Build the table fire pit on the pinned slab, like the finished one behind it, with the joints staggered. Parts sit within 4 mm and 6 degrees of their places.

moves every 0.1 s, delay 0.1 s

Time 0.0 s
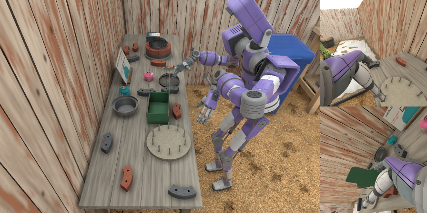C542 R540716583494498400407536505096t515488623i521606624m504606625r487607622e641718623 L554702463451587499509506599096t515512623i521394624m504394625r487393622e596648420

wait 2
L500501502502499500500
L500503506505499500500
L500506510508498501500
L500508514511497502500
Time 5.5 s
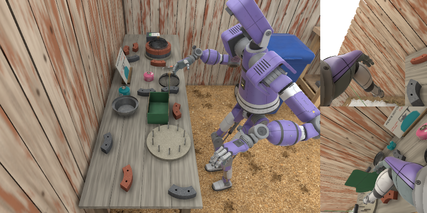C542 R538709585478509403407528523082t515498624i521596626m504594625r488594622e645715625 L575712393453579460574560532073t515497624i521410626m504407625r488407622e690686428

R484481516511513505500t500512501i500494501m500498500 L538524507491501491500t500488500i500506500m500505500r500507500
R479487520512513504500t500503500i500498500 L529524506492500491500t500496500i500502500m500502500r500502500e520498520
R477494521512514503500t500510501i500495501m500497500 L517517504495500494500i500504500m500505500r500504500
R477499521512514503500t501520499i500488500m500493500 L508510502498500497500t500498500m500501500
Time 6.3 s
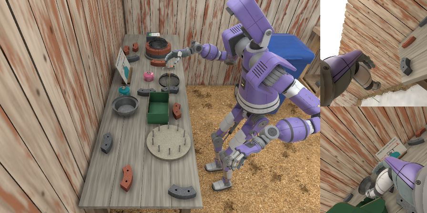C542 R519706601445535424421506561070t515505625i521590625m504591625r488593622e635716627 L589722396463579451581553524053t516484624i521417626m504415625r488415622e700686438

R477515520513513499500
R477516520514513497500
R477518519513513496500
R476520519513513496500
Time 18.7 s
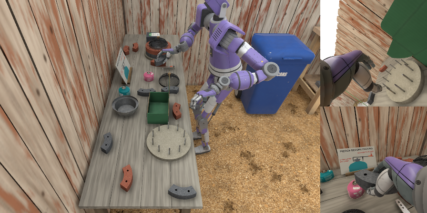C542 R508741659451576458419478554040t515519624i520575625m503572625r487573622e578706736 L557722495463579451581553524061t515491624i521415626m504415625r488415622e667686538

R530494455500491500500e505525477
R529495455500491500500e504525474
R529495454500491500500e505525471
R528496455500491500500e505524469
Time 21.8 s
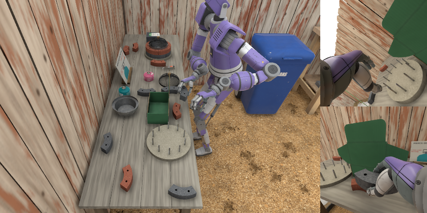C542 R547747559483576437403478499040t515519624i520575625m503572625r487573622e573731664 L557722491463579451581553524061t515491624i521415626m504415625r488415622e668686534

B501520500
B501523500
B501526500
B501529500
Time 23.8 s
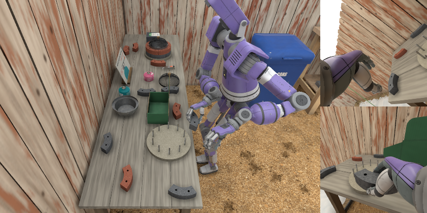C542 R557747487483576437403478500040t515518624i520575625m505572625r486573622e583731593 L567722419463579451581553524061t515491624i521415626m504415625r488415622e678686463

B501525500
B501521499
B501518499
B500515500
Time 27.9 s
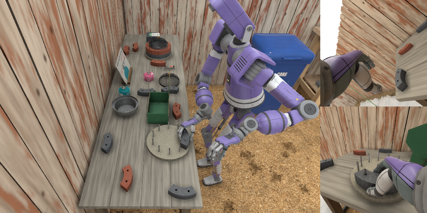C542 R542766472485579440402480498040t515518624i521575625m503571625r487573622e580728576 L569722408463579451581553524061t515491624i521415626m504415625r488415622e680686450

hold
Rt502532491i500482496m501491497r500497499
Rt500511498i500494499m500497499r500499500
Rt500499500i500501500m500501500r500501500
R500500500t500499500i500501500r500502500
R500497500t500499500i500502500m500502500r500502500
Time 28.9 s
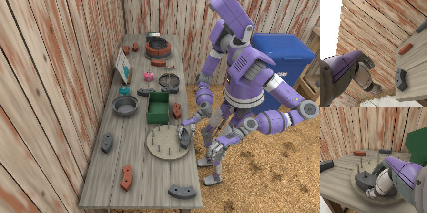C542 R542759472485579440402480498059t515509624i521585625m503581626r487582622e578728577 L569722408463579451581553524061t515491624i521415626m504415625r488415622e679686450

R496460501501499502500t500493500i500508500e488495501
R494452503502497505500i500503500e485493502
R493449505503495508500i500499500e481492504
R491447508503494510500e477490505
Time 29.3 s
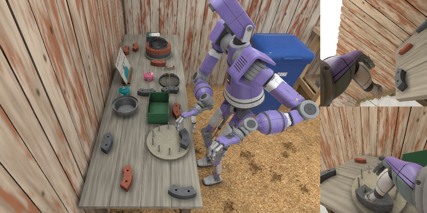C542 R539738474481579442404472492070t515504624i521590625m503589625r487589622e572725578 L569722408463579451581553524061t515491624i521415626m504415625r488415622e680686450

R490448511503494510500m501500500e476488507
R488448514504494510500e474485508
R487451516504494510500e474484509
R486453520504494510500e473482512
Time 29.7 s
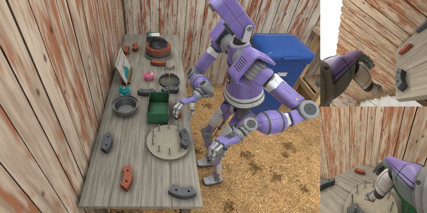C542 R534719479475579444410460483070t515504624i521589625m504589625r487589622e561719581 L569722408463579451581553524061t515491624i521415626m504415625r488415622e680686450

R484453523505494510500e472480515
R483454525505494509500e473477518
R483457527505494509500e475475522
R481459530505494509500e476473527
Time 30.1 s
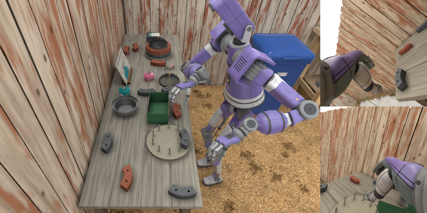C542 R527699490469579447419449472070t515504624i521589625m504589625r487589622e549709589 L569722408463579451581553524061t515491624i521415626m504415625r488415622e680686450

R480463533506494509500e479473531
R479465536506494509500e482471537
R479468537506495508500e487471541
R478471540506495508500e493470545
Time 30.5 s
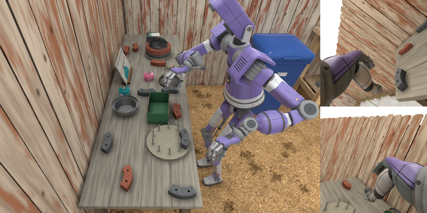C542 R516683507462579452430441459070t515504624i521589625m504589625r487589622e541697604 L569722408463579451581553524061t515491624i521415626m504415625r488415622e680686450

R478475541507494508500
R477478543507494508500
R476481545507494508500
R477486546507494507500
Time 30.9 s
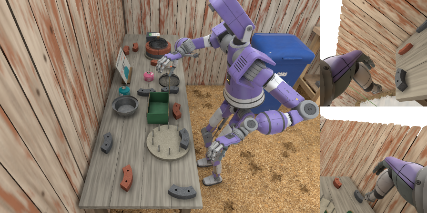C542 R506674527457579456442438447070t515504624i521589625m504589625r487589622e543685626 L569722408463579451581553524061t515491624i521415626m504415625r488415622e680686450

R477490547508494507500
R477495547508495507500
R476499548508494507500e530473542
R478505547508494506500
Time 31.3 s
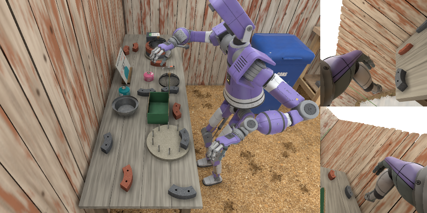C542 R497672544452579461452440436070t515504624i521589625m504589625r487589622e554674646 L569722408463579451581553524061t515491624i521415626m504415625r488415622e680686450

R479509549508494506500
R481514548509494506500
R481519546509494506500
R482525544509495506500
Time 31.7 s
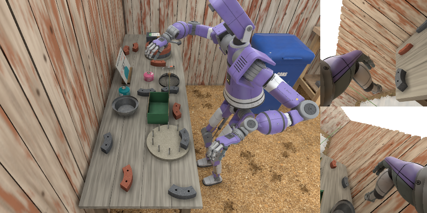C542 R488677565448579467464444425070t515504624i521589625m504589625r487589622e567666657 L569722408463579451581553524061t515491624i521415626m504415625r488415622e680686450

R485530542509495505500
R488534538510494505500
R490538535510493505500
R492542532510494505500
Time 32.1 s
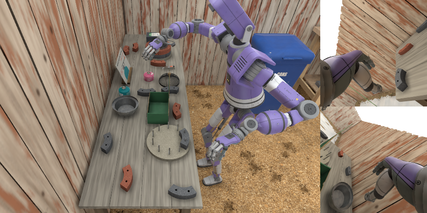C542 R482692583445579473474453416070t515504624i521589625m504589625r487589622e573666660 L569722408463579451581553524061t515491624i521415626m504415625r488415622e680686450

R494545528510494505500
R496548521511494504500
R498550514511494504500
R500553507510494503500
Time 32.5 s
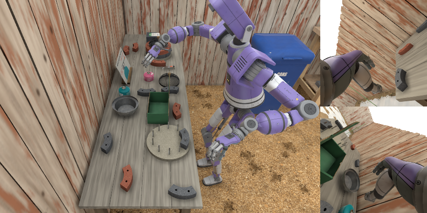C542 R480713593442579480485465408070t515504624i521589625m504589625r487589622e574672659 L569722408463579451581553524061t515491624i521415626m504415625r488415622e680686450

R500553501510494503500e494518492
R500555499511494503500e492518490
R500555499511495503500
R501554499511495502500
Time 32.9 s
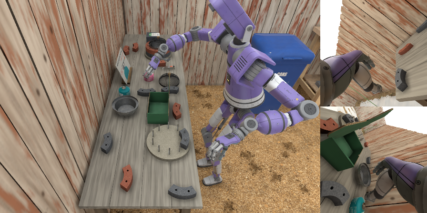C542 R480736593440579486494479402070t515504624i521589625m504589625r487589622e571681655 L569722408463579451581553524061t515491624i521415626m504415625r488415622e680686450

R501552500511494502500
R501546500510494502500
R500537500509496501500
R500523500506498500500
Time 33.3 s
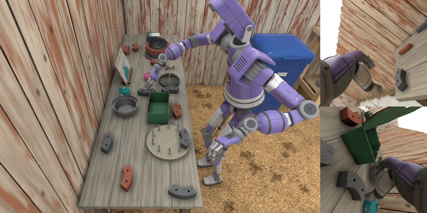C542 R480755593438578493503493400070t515504624i521589625m504589625r487589622e568690649 L569722408463579451581553524061t515491624i521415626m504415625r488415622e679686450

R500514499
R500505500
R500501500
hold
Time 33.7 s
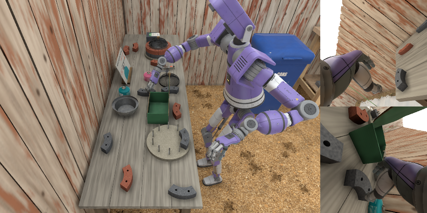C542 R480759593439579494503495400070t515504624i521589625m504589625r487589622e568692647 L569722408463579451581553524061t515491624i521415626m504415625r488415622e680686450

hold
R497506500t500507501i500495500m500495500r500495500
R494512500e495507493
R494519500500500501500t500506500i500495500m500495500r500495500e495511489
R494521500t500504500i500495500m500495500r500495500
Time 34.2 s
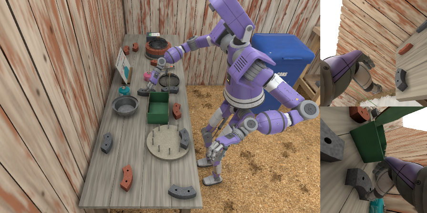C542 R478763593438579494504495400060t515510625i521585625m504585625r487585622e566695645 L569722408463579451581553524061t515491624i521415626m504415625r488415622e680686450

R496522500t500503500i500495500m500495500r500495500
R498520500t500504500i500495500m500495500r500495500
R499515500i500495500m500495500r500495500
R499509500t500504500i500495500m500495500r500495500
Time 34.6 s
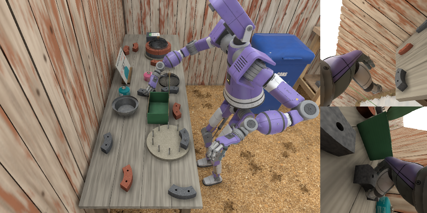C542 R477772593438578494504495400049t515514624i521579625m504579626r487579622e566701639 L569722408463579451581553524061t515491624i521415626m504415625r488415622e680686450

R499505500t500504500i500495500m500495500r500495500
Rt500504500i500495500m500495500r500495500
Rt500504500i501500500m500495500r500495500
Rt500507499i500496499m500498499r500495500
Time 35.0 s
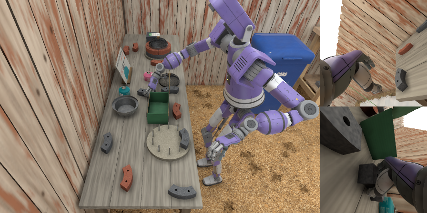C542 R477773593438578494504495400041t515518624i521574625m504574625r487573622e565701638 L569722408463579451581553524061t515491624i521415626m504415625r488415622e680686450

Rt502523495i500488498m500494498r500497499
Rt503537488i499479494m500490496r501495499
Rt504540486i500477494m500488496r501493498
Rt504540485i500476493m500486496r501494499
hold
R501498500r500493499
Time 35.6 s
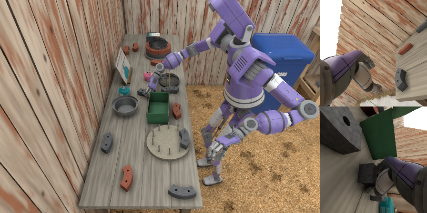C542 R477773593438578494504495400039t516520624i521574625m504574625r488573622e565701638 L569722408463579451581553524061t515491624i521415626m504415625r488415622e680686450

R501495500
R501486500499500500500
R502476500499501500500
R504464499500503500500t499540485i499475493r501494498
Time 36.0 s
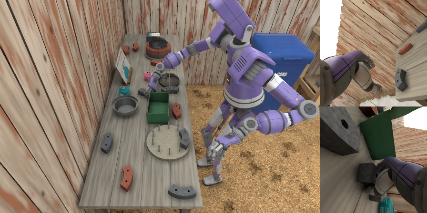C542 R477768593438578494503495400038t519520624i521574625m504573625r487571622e566698642 L568722408463579451581553524061t515491624i521415626m504415625r488415622e679686450

R507454498500504500500e503465527
R509446496500505500500e503458527
R511445494500505500500e504459523
R511442492499505500500e505462519
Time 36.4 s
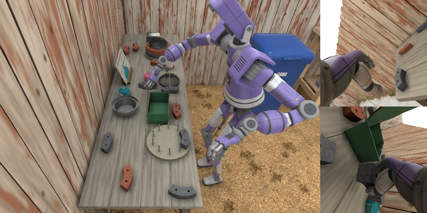C542 R480747592437578499496496400038t518519625i521573625m504572625r488571621e568682653 L568722408463579451581553524061t515491624i521415626m504415625r488415622e680686450

R513445491499505499500e506469514
R512444488499505500500
R512446486500505500500t498540485i499476493r500496499
R512447483500505500500
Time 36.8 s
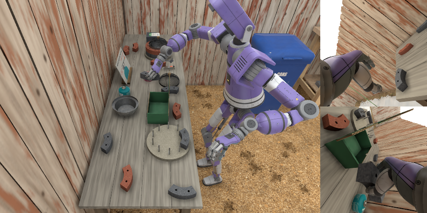C542 R485726588437578502490495401038t518519625i521573625m504572625r488571621e571671658 L569722408463579451581553524061t515491624i521415626m504415625r488415622e680686450

R512447481499506500500
R512448479499506499500
R513450477500505499500t498540485
R513451472500505500500
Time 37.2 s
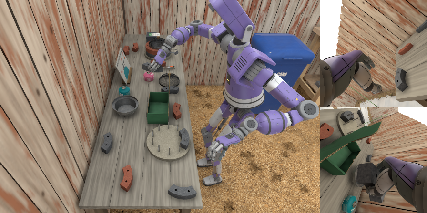C542 R491701579438578508480495402038t517519624i521573625m504573625r487571621e568667657 L569722408463579451581553524061t515491624i521415626m504415625r488415622e680686450

R512454469500505500500
R512455466500505500500e467496479
R511457462500505500500e462493472
R509462459500505500500
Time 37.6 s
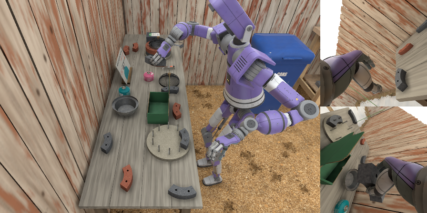C542 R496682564439578513473495404038t517519624i521573625m504573625r487572621e555666648 L569722408463579451581553524061t515491624i521415626m504415625r488415622e679686450

R507466455500505500500t498540485
R503475450500505500500
R498481448500505500500
R493491453500505500500
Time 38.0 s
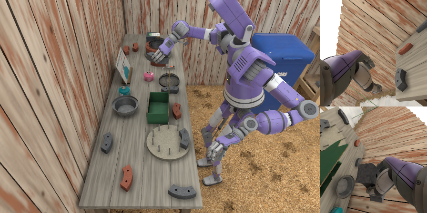C542 R498672547440578517466495406038t516519624i521573625m504573625r487572621e537662626 L568722408463579451581553524061t515491624i521415626m504415625r488415622e679686450

R490500464500504500500
R491503477
R494503489500501501500
hold
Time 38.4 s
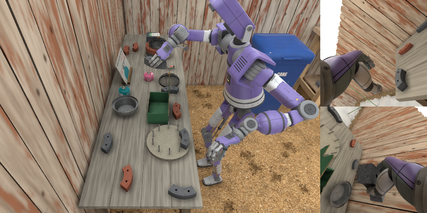C542 R494672533441578521461495408038t516519624i521573625m504573625r487572621e532662614 L568722408463579451581553524061t515491624i521415626m504415625r488415622e679686450

R500500499
hold
hold
hold
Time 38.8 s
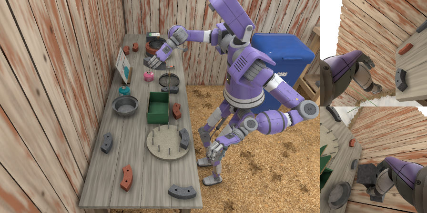C542 R494672532441578521461495408038t516519624i521573625m504573625r487572621e532662614 L568722408463579451581553524061t515491624i521415626m504415625r488415622e680686450

B500501499
B500504497
B499508494
B499512491
B499515489
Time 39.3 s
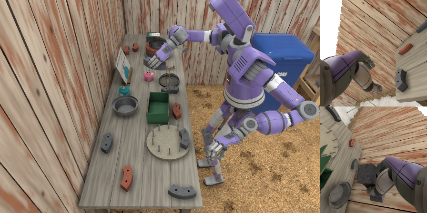C542 R494672532441578521460495409038t516519624i521573625m504573625r487572621e534662612 L567722407462579451581553523061t515491624i521415626m504415625r488415622e679686446

Rt498540485m501487496 B498518487
B498521485
B498524482
B498526480
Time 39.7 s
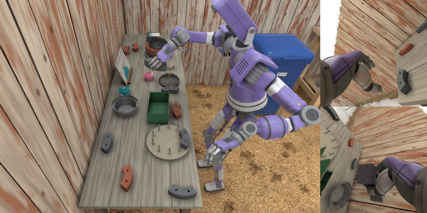C542 R496672529442578524456495410039t515519624i521573625m505573625r487572621e539662608 L564722401460579453582553520061t515491624i521415626m504415625r488415622e676686435

B498529479
B498531477
B497533475
B497535474
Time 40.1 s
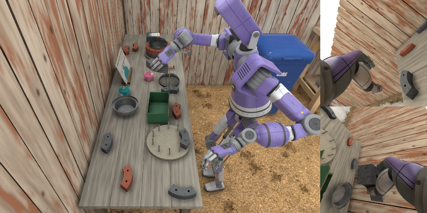C542 R499672525444578528450495414039t514519624i521572625m505573625r487573621e547662600 L556722391457579456584553513061t515491624i521415626m504415625r488415622e672686419

B497537473
B498537472
B498538472
B497539472
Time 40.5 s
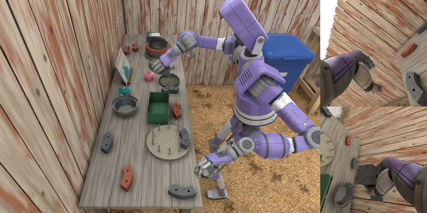C542 R501672520446578532443495418039t514519624i521572625m505573625r487573621e556662591 L549722383454579459584553507061t515491624i521415626m504415625r488415622e665686399

Rt501540485r501494499 B497540471
R501498499 B497539471
B497540470
B497538471
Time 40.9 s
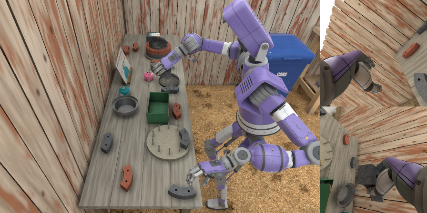C542 R503672514449578537436495423039t514519624i521572625m505573625r488573622e564662580 L539722373450579464585553500061t515491624i521415626m504415625r488415622e656686379

B497539471
B498538472
B498536474
B497534475
